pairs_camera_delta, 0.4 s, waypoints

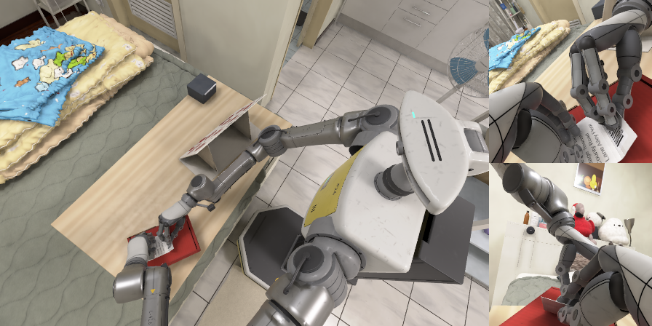R -283 285 854, -28 91 30, -68 3 -73, 0, tips 17 41 134, 26 55 136, 7 55 135, -11 46 60. L -343 310 853, -1 37 93, 41 85 -33, 11, tips 17 -39 132, 25 -67 135, 7 -67 133, -12 -69 131. Base. Camera 1140, 11 -42 -90

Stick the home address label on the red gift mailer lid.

R: position x=-1 y=+0 z=+0 rotation rx=+0.0 ry=+0.1 rz=-0.1 grip=+7 thumb thumb_x=-1 thumb_y=-6 thumb_z=+0 index index_x=+0 index_y=+8 index_z=+0 middle middle_x=+0 middle_y=+6 middle_z=+0 ring ring_x=+0 ring_y=+0 ring_z=+2 | L: position x=+0 y=+8 z=+9 rotation rx=-0.6 ry=+0.7 rz=-0.6 grip=+24 thumb thumb_x=-3 thumb_y=+16 thumb_z=+4 index index_x=+1 index_y=-8 index_z=+2 middle middle_x=-1 middle_y=-8 middle_z=+5 ring ring_x=+0 ring_y=-3 ring_z=+1 | base forward=+0 left=+0 turn_left=+0.0
